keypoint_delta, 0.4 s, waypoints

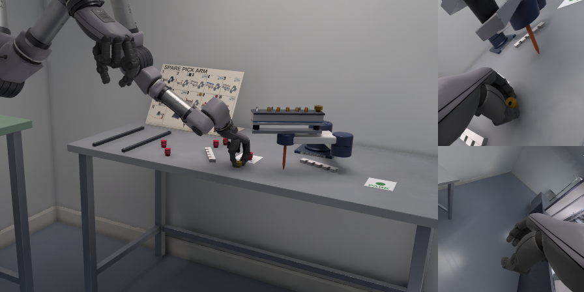R -199 156 985, 1 100 0, 89 -1 -46, 32, tips 15 23 124, 23 71 125, 5 71 125, -11 40 66, -27 37 59. L 87 546 1666, 1 100 0, -73 0 -68, 20, tips 15 -30 124, 22 -63 125, 5 -66 125, -11 -40 61, -27 -38 55. Base. Camera 564, 1 28 96, 100 -3 0

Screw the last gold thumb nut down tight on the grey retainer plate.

R500500500496500502504500498t500499500i500499500m500500500r500501499l500500500 L500479500512500511490500490t501487497i500506498m500507497r500499496l500499497 B500500500
